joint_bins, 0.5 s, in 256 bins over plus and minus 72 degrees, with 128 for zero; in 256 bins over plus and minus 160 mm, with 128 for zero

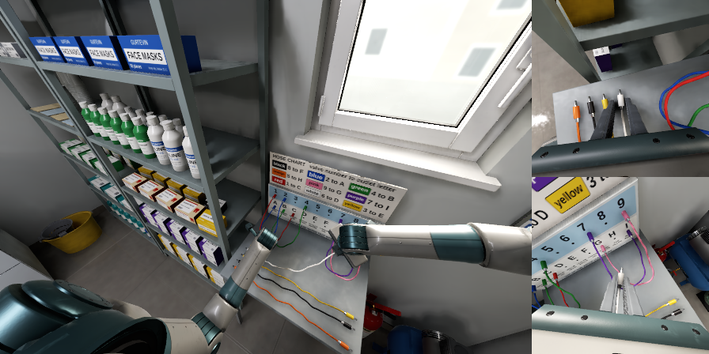R joints 82 25 -114 114 -136 75 -33, 593 -101 1014, 44 -5 -90, -64 -72 -27, 12. L joints 8 1 -11 95 -23 -96 83, 542 276 837, 18 39 -90, 96 -26 8, 25. Torso joints 934. Base. Camera 135 31 1672, 73 29 -61, 37 -93 0

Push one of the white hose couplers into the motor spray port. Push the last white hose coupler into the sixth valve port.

128 128 128 128 128 128 128 1 128 128 128 129 129 127 128 0 128 128 128 128
